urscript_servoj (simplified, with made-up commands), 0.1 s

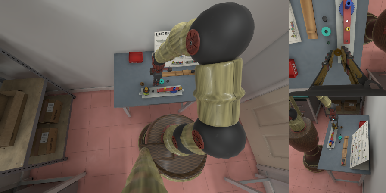R joints -12 2 39 109 0 29 -81, 451 91 117, 1 0 -100, -100 -6 -1, 26. Torso joints 239. Camera 32 191 904, 36 -2 -93, -4 -100 0
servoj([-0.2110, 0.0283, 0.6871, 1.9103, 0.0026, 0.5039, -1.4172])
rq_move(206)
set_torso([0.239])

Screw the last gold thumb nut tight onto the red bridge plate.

servoj([-0.1749, -0.0139, 0.7058, 1.9703, 0.0033, 0.4762, -1.4545])
rq_move(224)
